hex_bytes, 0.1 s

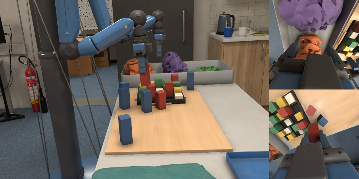R 27 277 1117, 7 100 -1, -29 1 -96, 37. L 136 295 1586, 0 100 0, -4 0 -100, 94. Base. Camera 480, -2 32 95, 100 6 0

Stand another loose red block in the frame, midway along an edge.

7BA6C981B8007D7777B5C800800800800800800000800800800
